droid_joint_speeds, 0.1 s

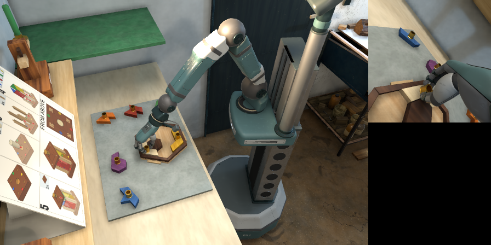R joints -24 21 118 4 -6, 539 231 61, 3 -5 -100, 87 49 0, 16, tips 15 29 124, 24 60 125, 6 60 125. Torso joints 572. Base. Camera 377 1042 1058, 0 -69 -72, -100 1 -1

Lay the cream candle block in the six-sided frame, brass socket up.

[0.00, -0.06, 0.01, 0.05, 0.00, 0.77, -0.001, -0.027, 0.002, 0.002, 0.024, -0.001, 0.000, 0.023, 0.003, 0.000, 0.000, 0.000, 0.00]
